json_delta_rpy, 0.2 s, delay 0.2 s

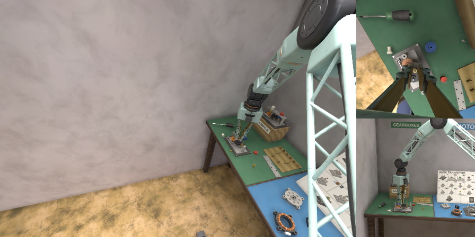R 843 245 899, 0 0 -100, 18 -98 0, 16. Camera 53 255 1598, 66 41 -63, 53 -85 0

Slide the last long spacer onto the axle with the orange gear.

{"arm": {"position": {"x": -23.5, "y": -22.7, "z": 19.4}, "rotation": {"roll": 0.0, "pitch": -0.1, "yaw": 7.2}, "grip": 0.12}}
